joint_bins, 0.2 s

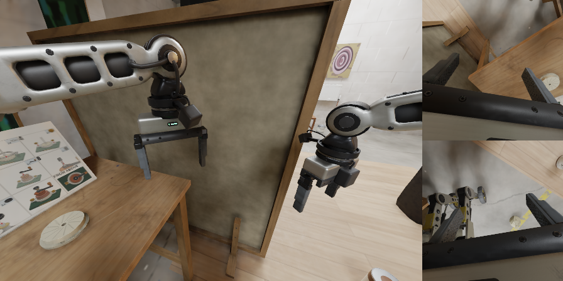R joints 18 130 -22 131 121 -67 20, 271 -380 155, 0 0 -100, 0 -100 0, 110. L joints 114 2 -86 77 -67 99 -102, 400 -62 253, 0 0 -100, 0 100 0, 110. Torso joints 372. Base. Head -22 25. Camera 127 -35 439, 84 -34 -42, -38 -93 0

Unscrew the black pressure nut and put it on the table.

126 127 130 127 128 128 129 255 127 128 128 127 128 128 127 255 128 127 128 132 128 128
